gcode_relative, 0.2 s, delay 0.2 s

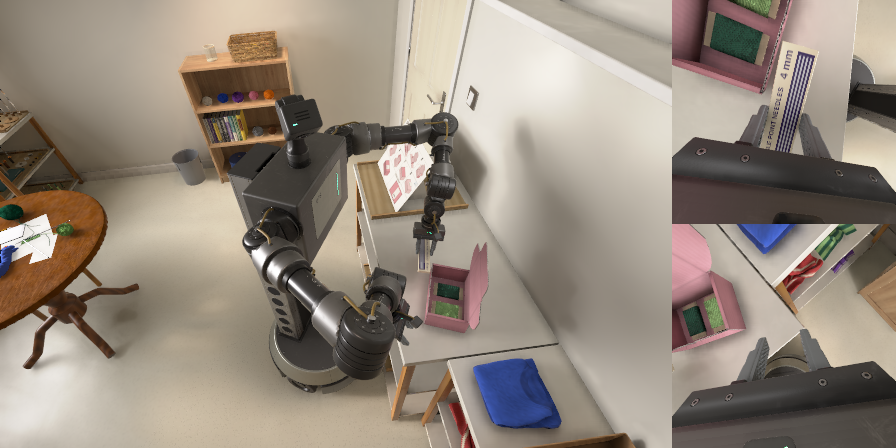R 466 -213 163, 43 9 -90, 0 -99 -11, 44. L 451 164 120, 2 -21 -98, -98 -21 3, 43. Base. Camera 476 -693 1127, -29 63 -72, 93 37 -5

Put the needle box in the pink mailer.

T2 G91 G1 X38.9 Y-39.0 Z-5.5 A-1.5 B0.3 C-1.9 S31.3
